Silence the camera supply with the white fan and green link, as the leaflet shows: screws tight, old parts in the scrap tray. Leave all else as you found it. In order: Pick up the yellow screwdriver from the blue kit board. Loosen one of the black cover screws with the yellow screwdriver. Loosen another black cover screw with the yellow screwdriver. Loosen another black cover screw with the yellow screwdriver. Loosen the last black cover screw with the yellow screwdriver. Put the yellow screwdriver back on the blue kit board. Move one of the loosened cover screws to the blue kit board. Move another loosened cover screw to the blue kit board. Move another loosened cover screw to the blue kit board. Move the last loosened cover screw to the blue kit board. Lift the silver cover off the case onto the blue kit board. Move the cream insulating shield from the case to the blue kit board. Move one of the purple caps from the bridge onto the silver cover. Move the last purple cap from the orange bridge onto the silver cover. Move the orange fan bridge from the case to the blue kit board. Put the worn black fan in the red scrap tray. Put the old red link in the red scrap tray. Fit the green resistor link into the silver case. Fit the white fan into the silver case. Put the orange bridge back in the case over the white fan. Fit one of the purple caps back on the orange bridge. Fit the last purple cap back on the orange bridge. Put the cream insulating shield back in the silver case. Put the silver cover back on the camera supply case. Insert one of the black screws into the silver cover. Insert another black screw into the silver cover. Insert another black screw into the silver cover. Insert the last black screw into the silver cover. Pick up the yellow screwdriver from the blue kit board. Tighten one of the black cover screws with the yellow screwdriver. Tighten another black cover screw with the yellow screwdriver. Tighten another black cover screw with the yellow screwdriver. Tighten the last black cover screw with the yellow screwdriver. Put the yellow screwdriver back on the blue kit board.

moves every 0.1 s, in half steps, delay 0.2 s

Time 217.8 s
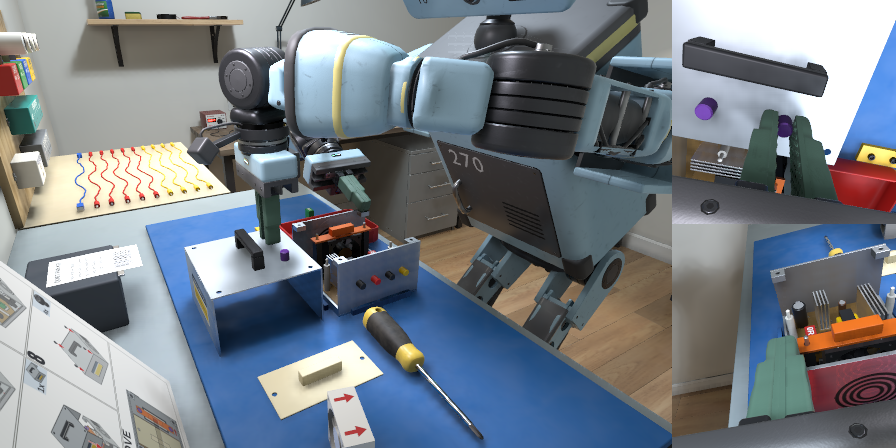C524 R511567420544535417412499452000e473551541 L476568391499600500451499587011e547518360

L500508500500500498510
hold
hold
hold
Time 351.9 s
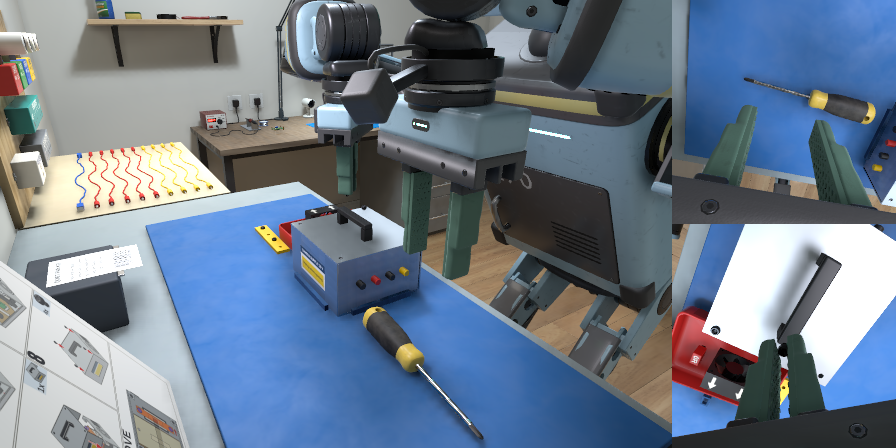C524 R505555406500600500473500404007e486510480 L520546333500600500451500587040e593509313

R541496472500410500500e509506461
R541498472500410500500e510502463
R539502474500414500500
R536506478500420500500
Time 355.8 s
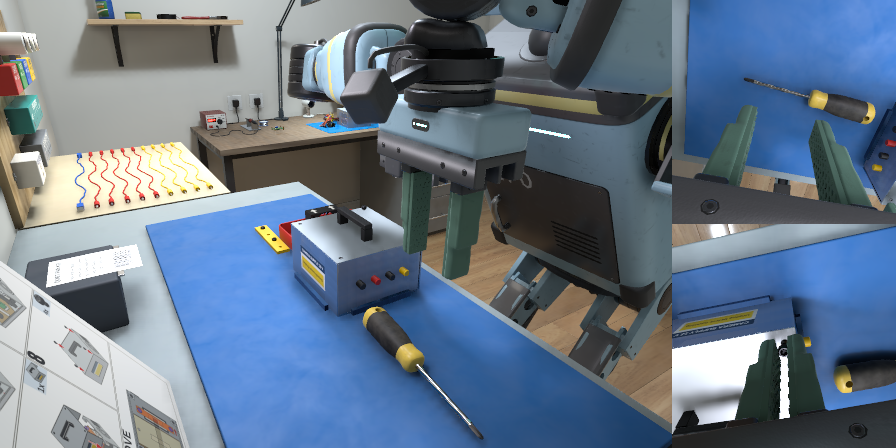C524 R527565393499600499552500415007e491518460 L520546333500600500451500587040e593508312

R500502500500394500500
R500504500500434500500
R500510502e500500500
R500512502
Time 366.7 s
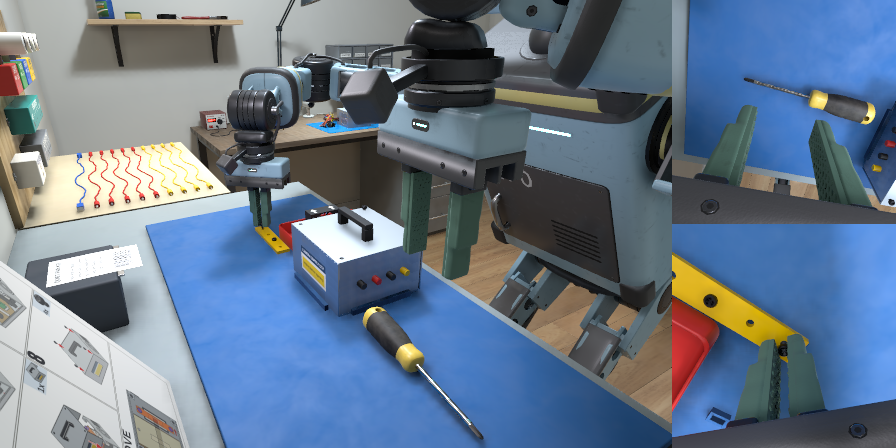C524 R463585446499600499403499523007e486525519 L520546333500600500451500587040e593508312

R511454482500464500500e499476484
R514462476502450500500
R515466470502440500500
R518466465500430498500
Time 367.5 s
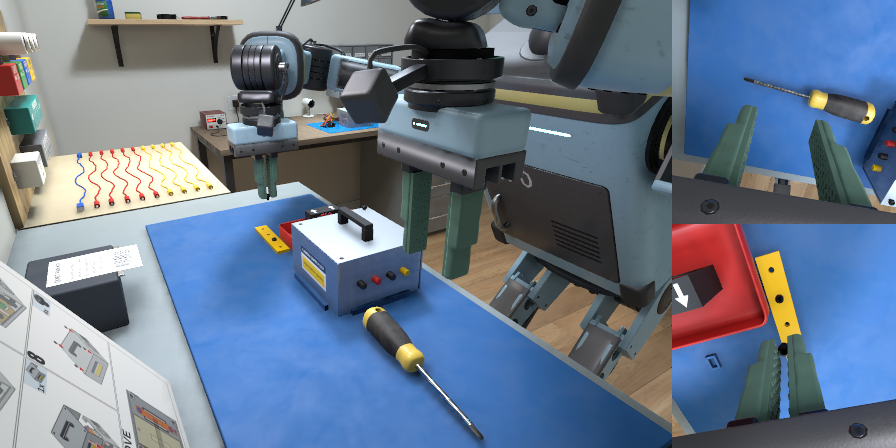C524 R469567435500600500414500449007e485518511 L520546333500600500451500587040e593508312

R524474455500412500500e497492459
R524478455500412500500e498492461
R523480457500412500500
R523484457500412500500
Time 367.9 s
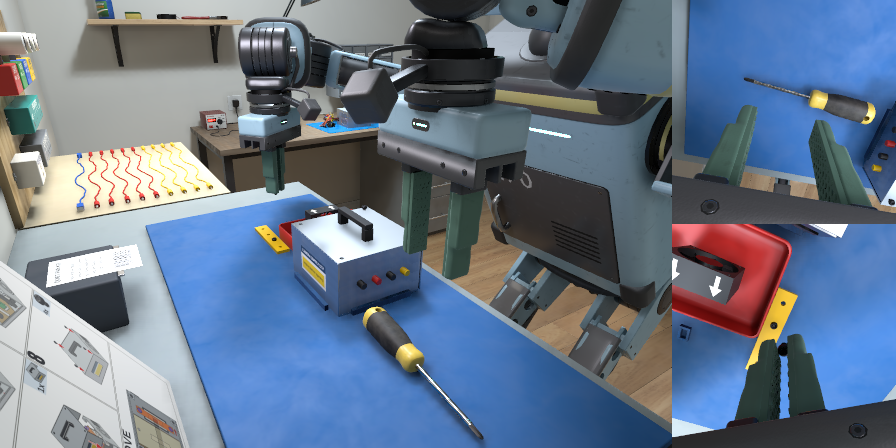C524 R474561425499600500465500406007e484516502 L520546333500600500451500587040e593508312

R523486457500414500500
R523490459500416500500
R523494461500422498500
R520500467500432500500e503496468
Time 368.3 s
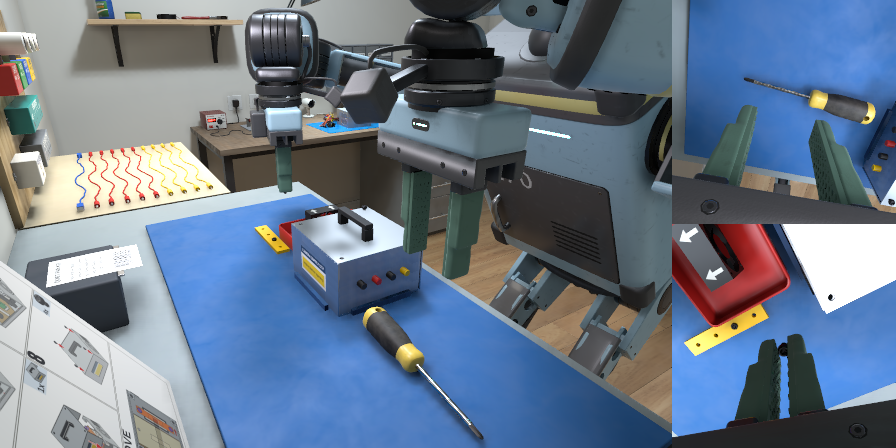C524 R479557416499600500530500405007e484515493 L520546333500600500451500587040e593509313

R515504470500440500500
R512508476500450500500
R511518482500462500500
R508526487498476500500
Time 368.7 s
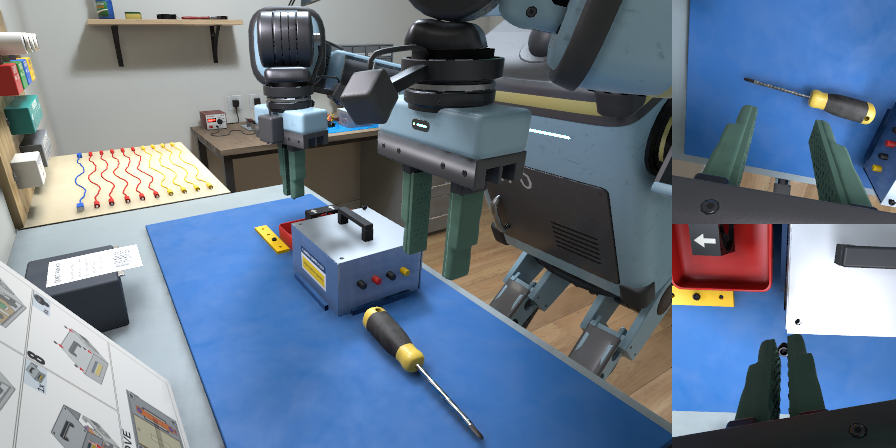C524 R483558409500600500573500431007e484515485 L520546333500600500451500587040e593509312

R503530494498490500500
R500524500500498500500
hold
hold
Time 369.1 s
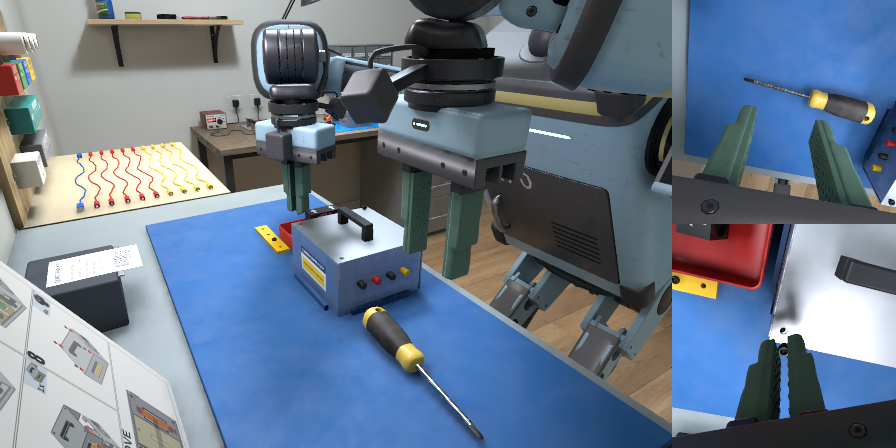C524 R485563406500600499582500443007e484518483 L520546333500600500451500587040e593509313

hold
R502508502
R503516505
R503518505
R502516502
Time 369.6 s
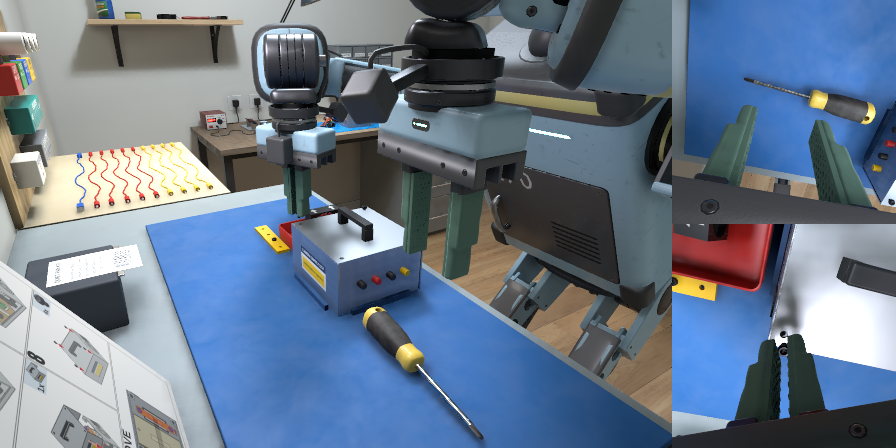C524 R485564406499600499582500443007e484519483 L520546333500600500451500587040e593509313

hold
hold
hold
hold
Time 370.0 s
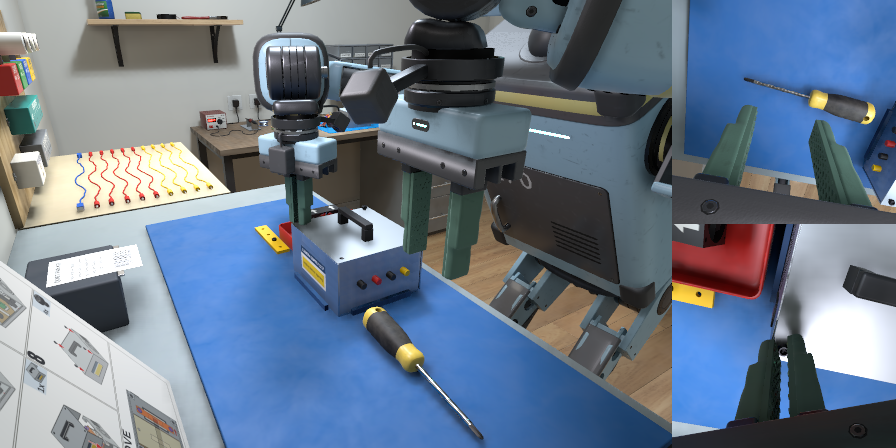C524 R485568407499600500582500443007e483521484 L520546333500600500451500587040e593509313

R502500498500548500500
R502502498500598500500
R502502498500614500500e502488498
R502502498500616500500
R502502498500616500500
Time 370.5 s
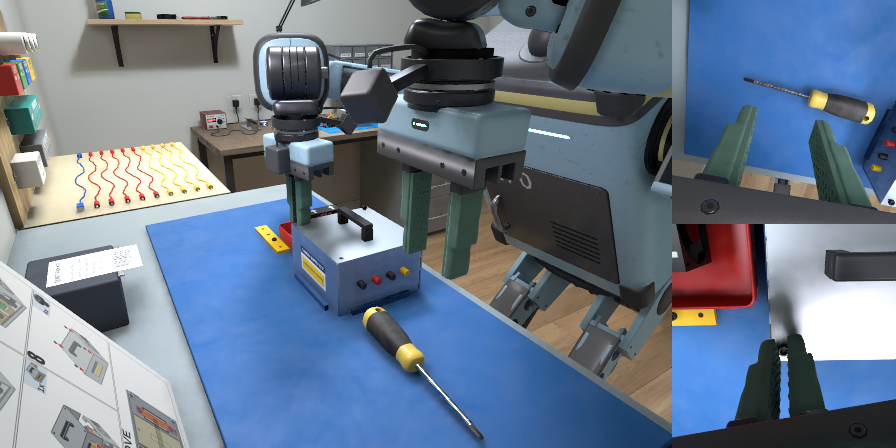C524 R485568407499600500556500417007e484521484 L520546333500600500451500587040e593509313

R502502498498616500500e502488500
R502502498498618500500
R502502498498618500500
R502502498500616500500e504484501
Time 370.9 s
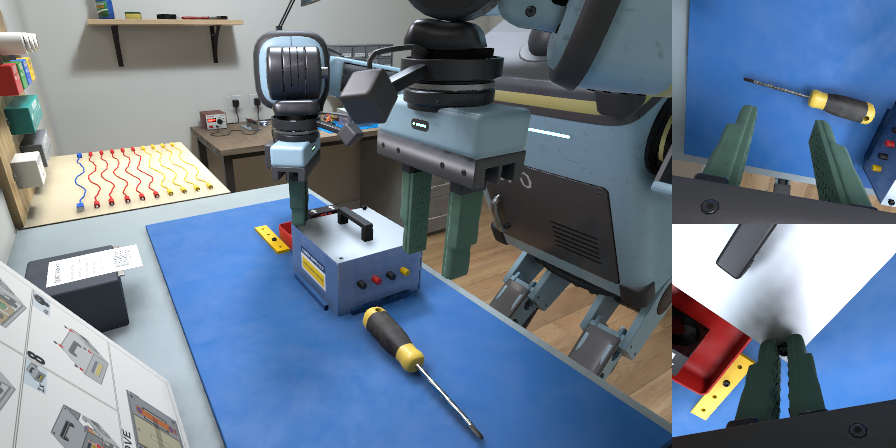C524 R485568407499600500472500404007e484518484 L520546333500600500451500587040e593508313

R502502498500616498500
R502502498498618500500
R502502498498616500500
R502502498500616500500e504484501
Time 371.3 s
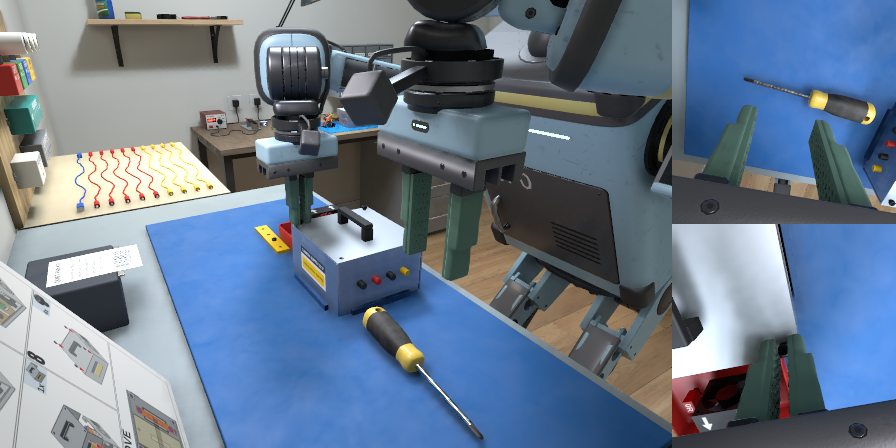C524 R485568407499600500408499461007e485515484 L520546333500600500451500587040e593509312

R502502498500618500500
R502502498500616500500
R502502498500616500500
R502502498498618500500e506480501
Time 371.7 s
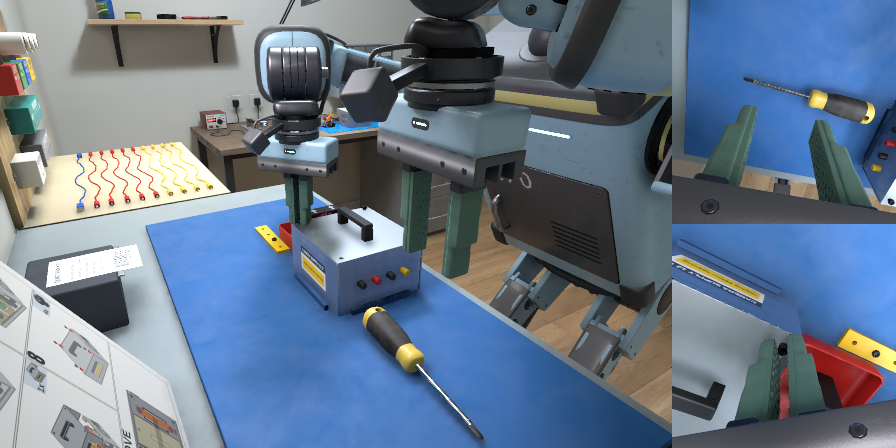C524 R485568407499600500412499548007e485512484 L520546333500600500451500587040e593508313

R502502498498616500500
R502502498500616500500
R502502498500616498500
R502502498498616500500e506482499
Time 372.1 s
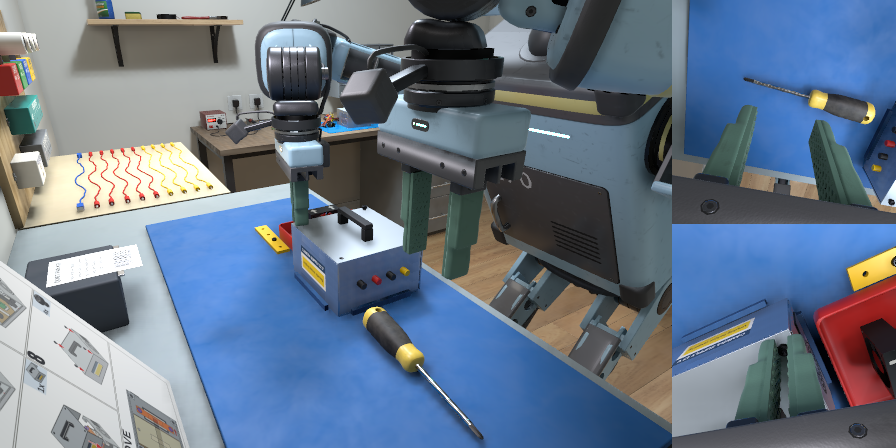C524 R485568407499600500481500598007e487508484 L520546333500600500451500587040e593509312

R502502498500608500500
R502498498500568500500
R502494498500524500500
hold
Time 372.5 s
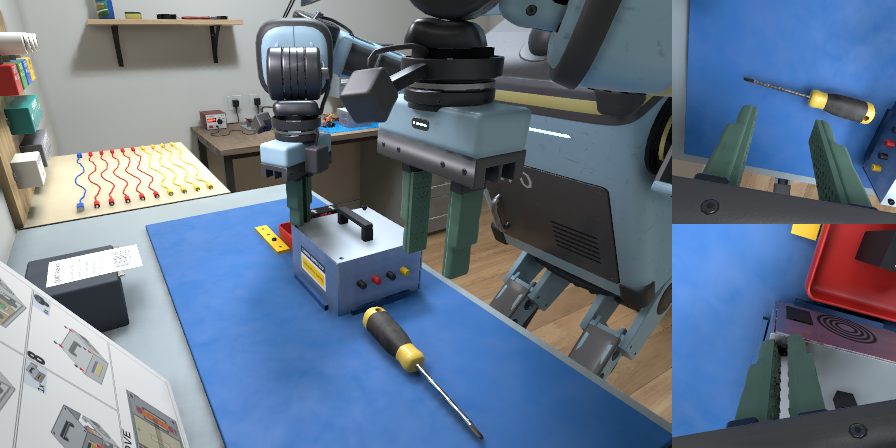C524 R485568407499600500562501578007e488504483 L520546333500600500451500587040e593508313

hold
R502494498498500500511
hold
hold
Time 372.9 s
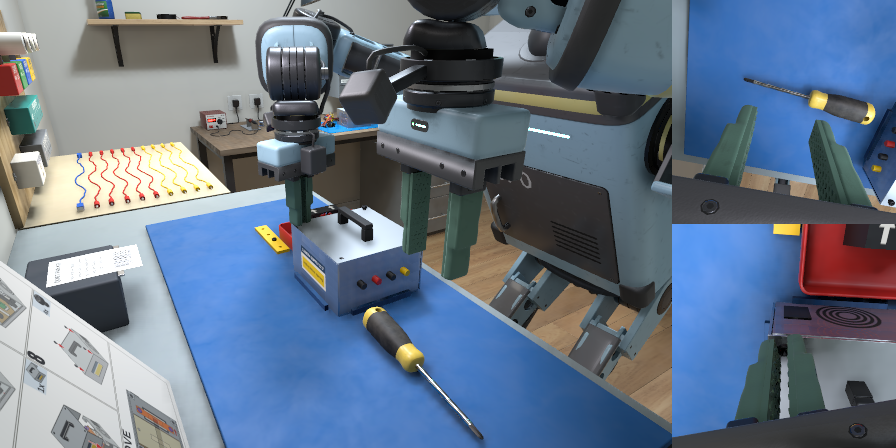C524 R485568407499600500570501571007e488504483 L520546333500600500451500587040e593509312

hold
hold
R500490502
R500476502500498500500
R497464506500490500500
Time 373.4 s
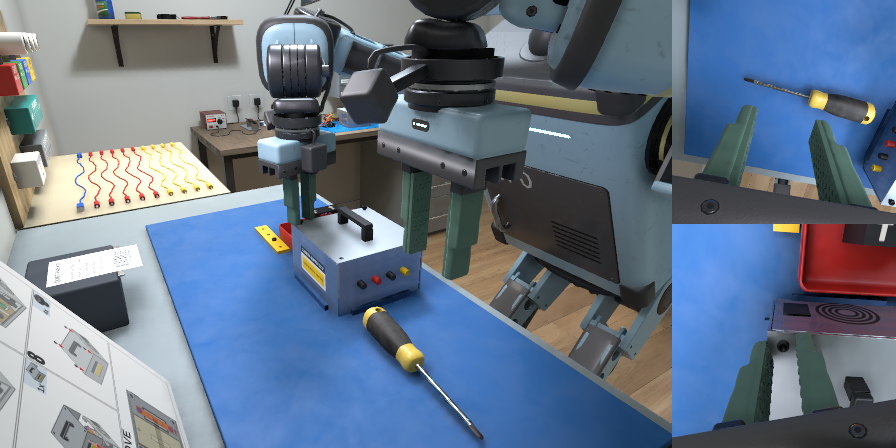C524 R485567407499600499571501571018e488504483 L520546333500600500451500587040e593509312

R492458511500482500500
R486468520500472500500e503488519
R483484530500460500500
R480496533500454500500
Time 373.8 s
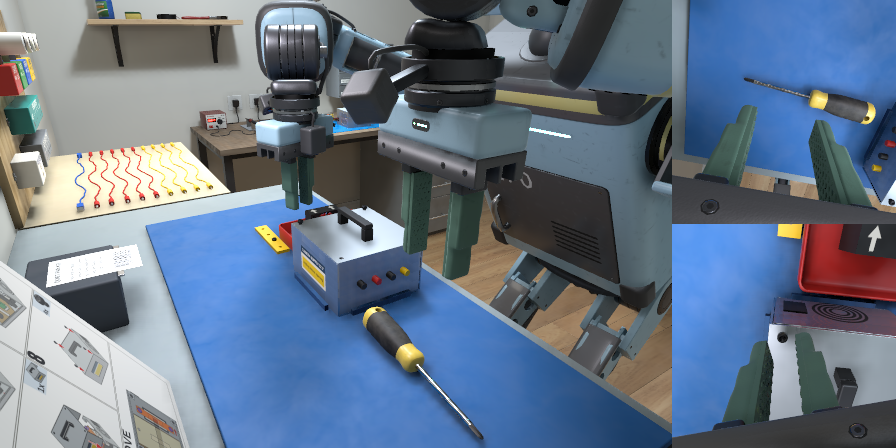C524 R485560408499600499565501576018e489501485 L520546333500600500451500587040e593509312

R478504535502452500500
R478510535502450500500
R478514535500448500500
R478520537500450500500
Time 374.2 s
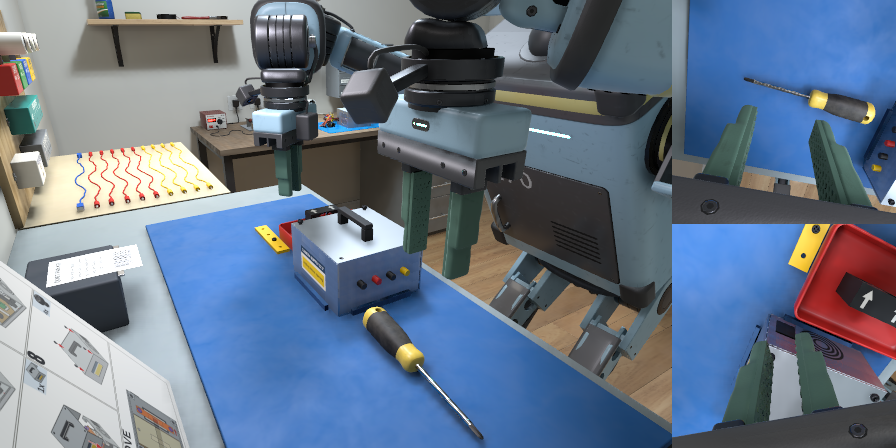C524 R480558415499600500537501593018e488502492 L520546333500600500451500587040e593509312

R478522537500450500500
R478526535500450500500
R480530535500450500500e497518530
R480534533500452500500
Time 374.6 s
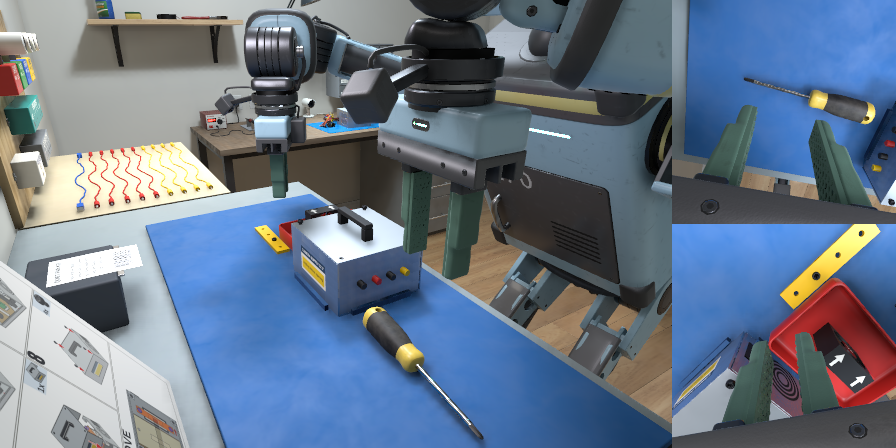C524 R475562423499600499499501600018e486507500 L520546333500600500451500587040e593509312

R481540529500456500500
R486548524500464500500
R491550519500476500500
R494542509500488500500
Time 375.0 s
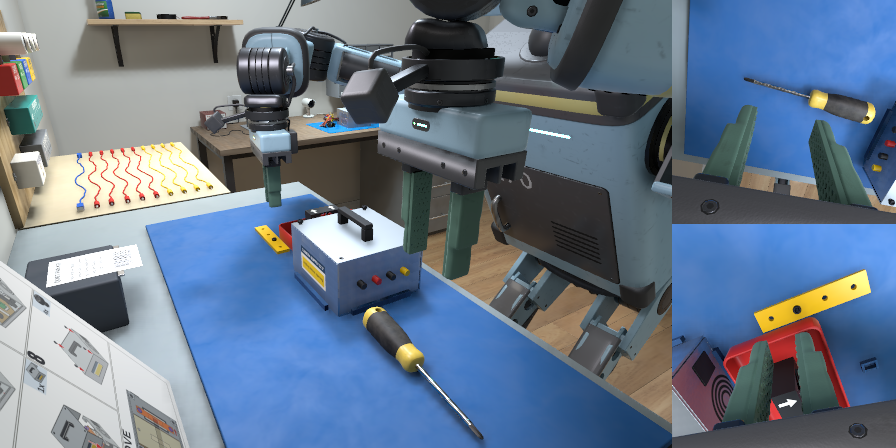C524 R471570431499600499463501593018e485513506 L520546333500600500451500587040e593509312

R498528502
R500514498
hold
hold
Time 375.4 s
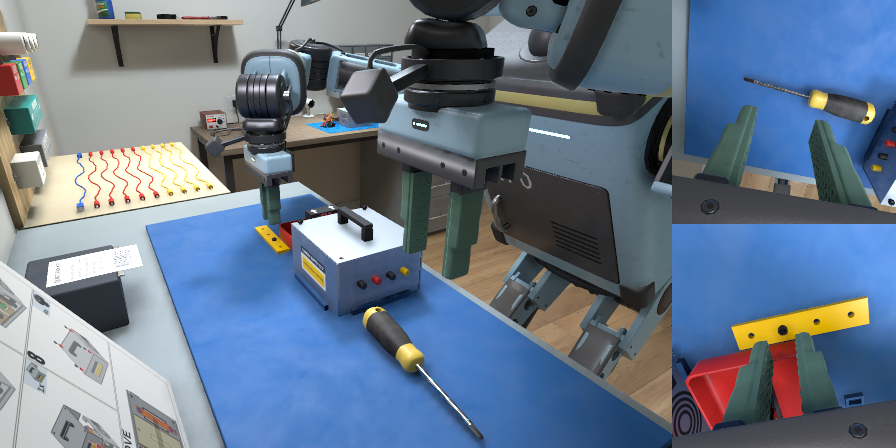C524 R470579433500600499452500588018e485517508 L520546333500600500451500587040e593509312

hold
R500508500
R502518500
R502528502
R502534502
